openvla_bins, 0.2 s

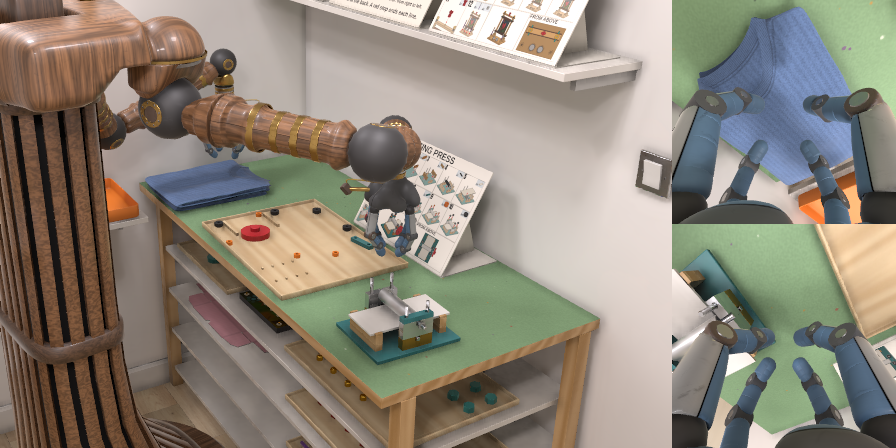R 131 52 2075, -1 92 39, 74 -26 62, 39, tips 0 -29 179, 29 1 179, 0 29 179, -29 0 178. L -348 -237 2756, -1 91 40, 63 32 -71, 70, tips 0 45 179, 45 0 179, 0 -45 179, -45 0 179. Base. Camera 1030, 1 -92 -40

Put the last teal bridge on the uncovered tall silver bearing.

121 117 166 128 152 139 51 128 128 128 128 128 128 128 128 128 128 128 128 128 128 128 128 128 128 91 128 128 128 128 128 128 128 128 128 128 128 128 128 128 128
